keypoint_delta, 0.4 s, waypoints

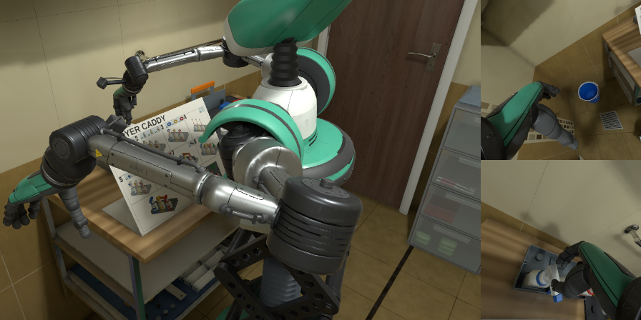R -362 588 1215, 1 100 0, -61 1 79, 32, tips 15 23 124, 24 70 125, 6 70 125, -10 40 63, -22 39 56. L -298 462 531, 1 100 0, 94 -1 -35, 96, tips 15 12 123, 21 -106 124, 4 -106 125, -12 -107 122, -28 -104 102. Base. Camera 797, 2 52 86, 100 -4 0

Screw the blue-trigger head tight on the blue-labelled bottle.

R501501500525500539475501460t500500500i500500500m500500500r500500503l501500504 L500500500500500500500500500 B500500500
